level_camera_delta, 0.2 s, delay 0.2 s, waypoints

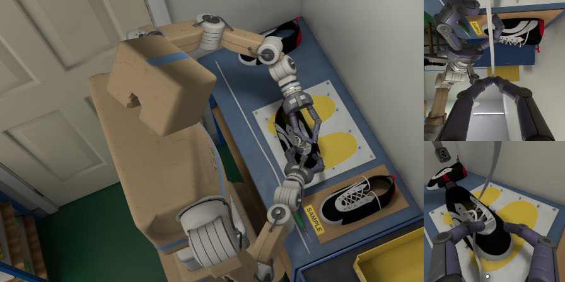R 122 1582 667, 35 46 82, 89 10 -44, 30, tips 0 -24 131, 0 23 131. L 128 1461 662, 33 30 -89, 94 0 35, 0, tips 0 6 148, 0 -9 149. Base. Camera 1660, -11 90 41, 99 12 0

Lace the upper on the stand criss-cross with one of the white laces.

R456454454488429442494t500502499i500498500 L489486529501501498501t500486493i500521490 B501500500
